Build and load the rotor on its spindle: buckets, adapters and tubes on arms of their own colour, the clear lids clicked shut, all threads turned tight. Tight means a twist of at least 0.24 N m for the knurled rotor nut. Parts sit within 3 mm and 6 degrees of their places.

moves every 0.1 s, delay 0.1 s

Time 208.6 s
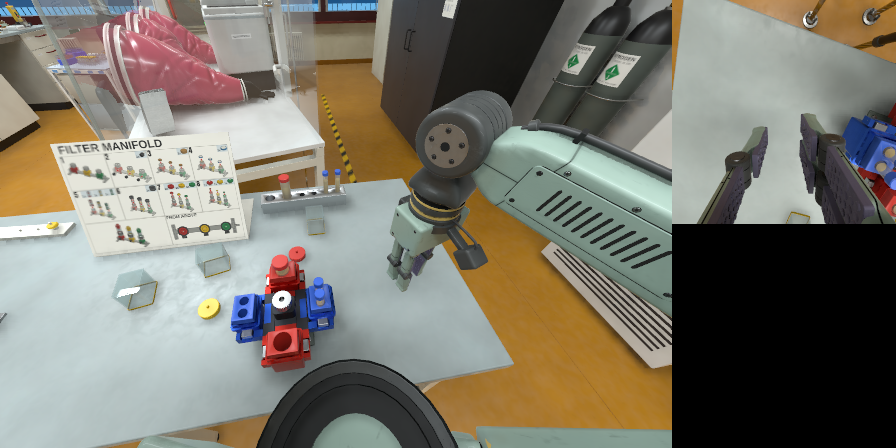C546 R533589307500600500411500454030e590548240 E511546

hold
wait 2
R496501511500499500504
R491501524
R486502536500497500500
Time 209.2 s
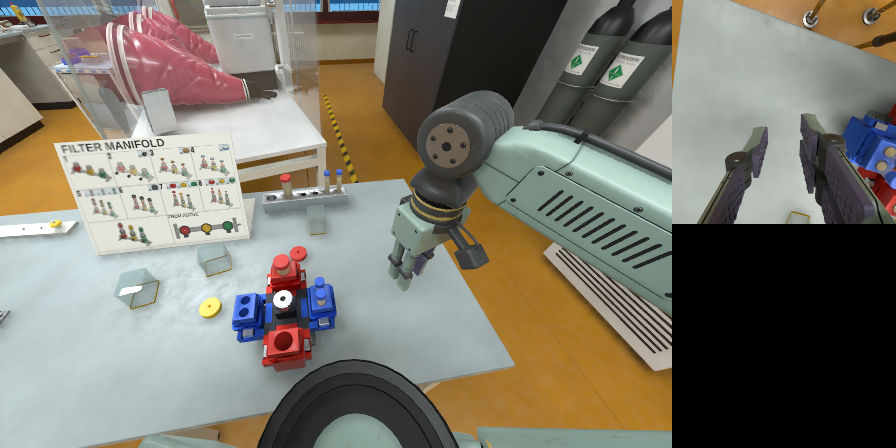C546 R533589309500600500411500454030e590547242 E511546

R483502544500496500500e493488548
R482502548500495500500e489488551
R481502551501494500500e487491552
R481503551501493500500e485496551
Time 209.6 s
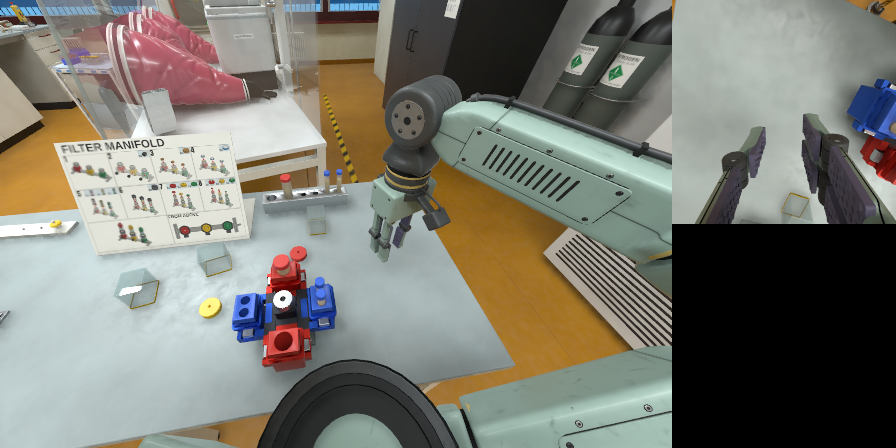C546 R526589326500600499414499449034e587542261 E511546

R481503550501493500500e483499549
R481502550501492500500e481501548
R481502550501492500500e479502545
R481503550501492500500e477503543
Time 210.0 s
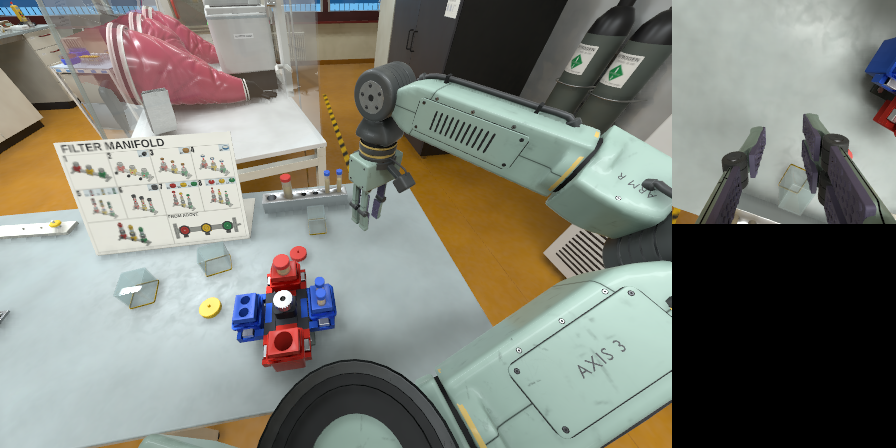C546 R519590345500600499419499442034e579541283 E511546

R481503550502492500500e475505542
R481502551502492500500e473506540
R481503550501492500500e470507539
R481503551501492500500e467508538
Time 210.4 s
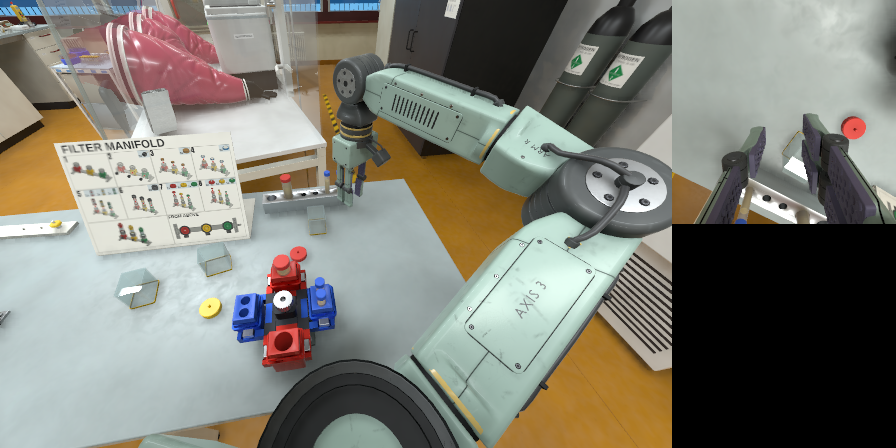C546 R511592366500600499426499433034e569543301 E511546

R482503550501493500500e465508535
R481503550501493500500e461509534
R481503550501494500500e457509532
R482505548502495500500e455510531
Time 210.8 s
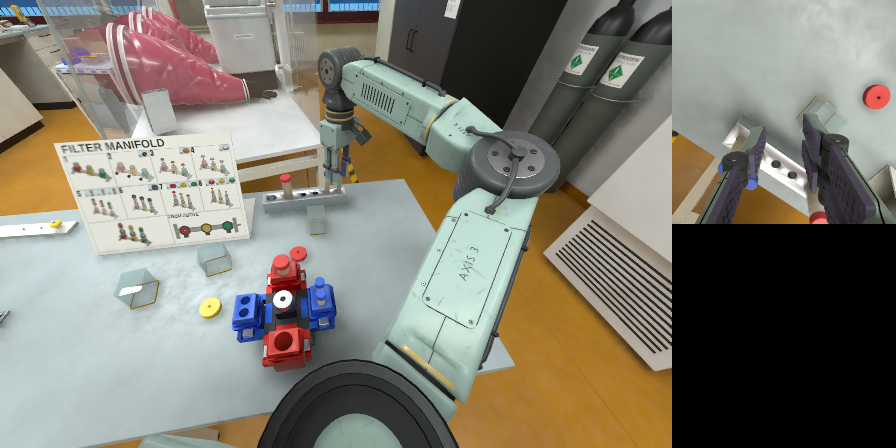C546 R502593390500600499435499424034e552547317 E511546

R484507546502496500500e455512526
R487510536501497500500e461511520
R491512524501498500500
R496508512
